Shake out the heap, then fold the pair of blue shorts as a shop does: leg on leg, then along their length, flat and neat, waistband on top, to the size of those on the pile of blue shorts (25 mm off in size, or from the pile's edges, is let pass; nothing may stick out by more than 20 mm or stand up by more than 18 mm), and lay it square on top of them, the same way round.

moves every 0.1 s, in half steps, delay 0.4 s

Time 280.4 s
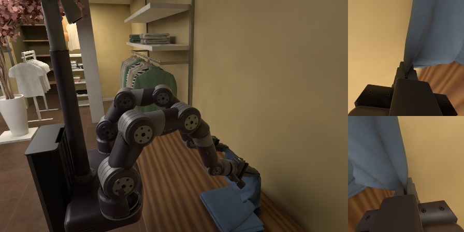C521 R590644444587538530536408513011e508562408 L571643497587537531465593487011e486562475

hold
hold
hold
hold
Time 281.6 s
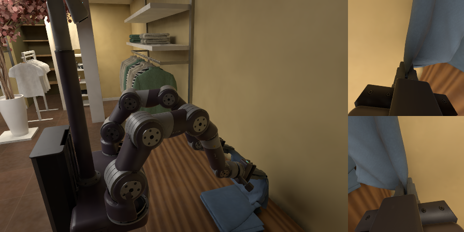C521 R594643441587538530536407513011e512562405 L575643494587537531465593487011e490562472

hold
hold
hold
hold
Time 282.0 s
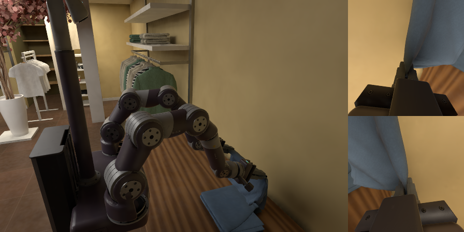C521 R594643441587538530536407513011e512562405 L575643494587537531465593487011e490562472

hold
hold
hold
hold
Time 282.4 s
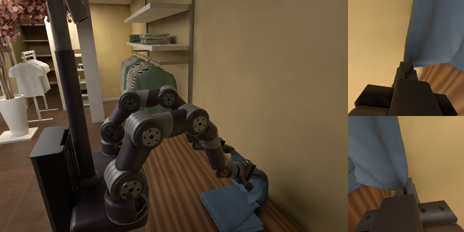C521 R594643441587538530536407513011e512562405 L575643494587537531465593487011e490562472

hold
hold
hold
hold
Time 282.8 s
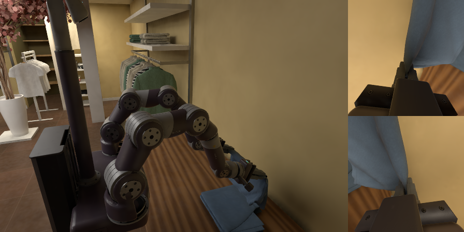C521 R594643441587538530536407513011e512562405 L575643494587537531465593487011e490562472

hold
hold
hold
hold
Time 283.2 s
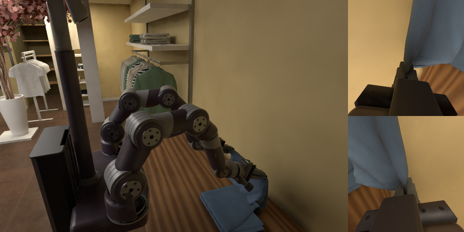C521 R594643441587538530536407513011e512562405 L575643494587537531465593487011e490562472

hold
hold
hold
hold
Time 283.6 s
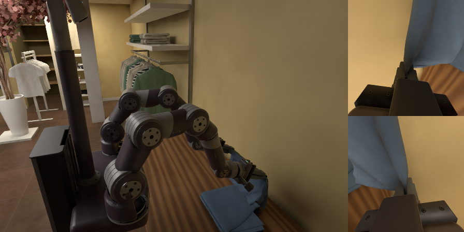C521 R594643441587538530536407513011e512562405 L575643494587537531465593487011e490562472

hold
hold
hold
hold
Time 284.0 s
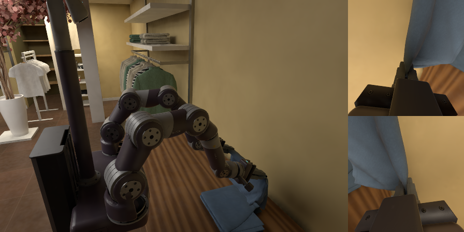C521 R594643441587538530536407513011e512562405 L575643494587537531465593487011e490562472

hold
R508498503501500497500 L508498503
R522498507 L520498508502502499500
R530498509501500497500 L529498512501502497500
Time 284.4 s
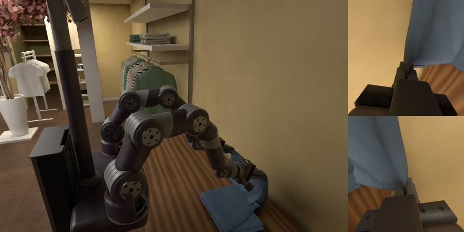C521 R594643441587538530536407513011e512562405 L575643494587537531465593487011e490562472

R532498510503500496500 L533496512502500495500
R535496511502500495500 L535498511502500495500
R540496511502500495500 L540498511502500495500
R544498511502500495500 L545498513502500495500
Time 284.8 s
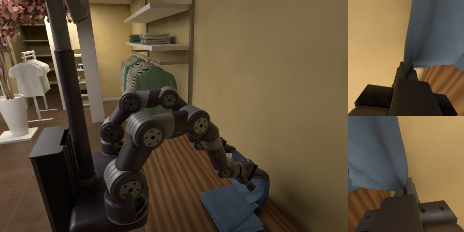C521 R597644442588537531535407512011e513563405 L578643495588537531465593488011e491563472

R547500512502500495500 L546500514502500495500
R549500513503500492500 L548500514502500495500
R547500512503500492500 L546502514503500494500
R541502510502500495500 L542502512503500494500
